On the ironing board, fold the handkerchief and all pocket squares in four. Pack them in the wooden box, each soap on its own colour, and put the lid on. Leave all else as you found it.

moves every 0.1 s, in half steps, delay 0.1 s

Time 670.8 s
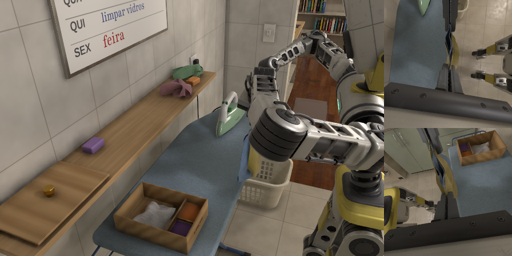C530 R561639496473565429407500536002e632594580 L553631474504589546586520453003e544581377

hold
R500500500500500500497
hold
hold
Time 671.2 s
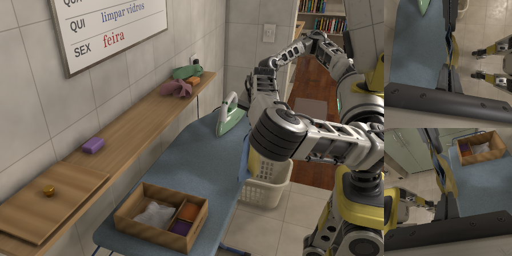C530 R561639496473565429407500536002e632594580 L553631474504589546586520453003e544581377

R500500500500500500504
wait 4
R502500500502500498500 L502502498
R504498501506502499500 L502502498500500498500
R506496499510502499500 L504502499501498496500
R508496497512502500500 L504504497499496496500
R510496497514502498500 L506506497499496496500
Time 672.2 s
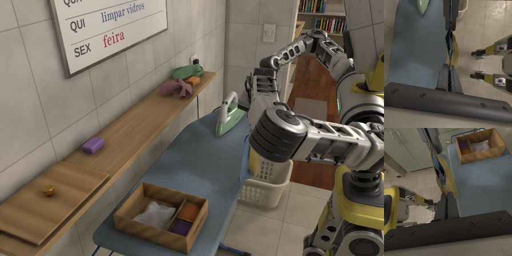C530 R561638496472568432407499536002e632592580 L554631474505589546587519454003e544582376

R510496497516502498500 L506504497499496496500
R508494497516502500500 L506504497499496496500
R510494497516502500500 L506504497499496496500
R512494500516502498500 L506506499499496496500
